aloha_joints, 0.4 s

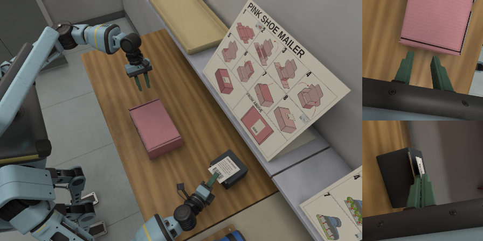R joints 56 46 -20 78 111 -25 -150, 696 -390 911, 88 45 -12, 13 2 99, 0. L joints 125 31 -92 77 113 -75 -46, 601 114 985, 0 -42 -91, -100 -1 1, 30. Torso joints 393. Base. Camera 404 -673 1905, 24 49 -84, 90 -45 0
[2.174, 0.549, -1.608, 1.344, 1.970, -1.310, -0.797, 0.28, 0.974, 0.810, -0.347, 1.363, 1.946, -0.445, -2.609, 0.00, 0.393, 0.000, 0.000, 0.000]

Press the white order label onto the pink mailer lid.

[2.174, 0.549, -1.608, 1.345, 1.970, -1.310, -0.797, 0.28, 0.963, 0.941, -0.364, 1.496, 1.903, -0.412, -2.427, 0.00, 0.393, 0.000, 0.000, 0.000]
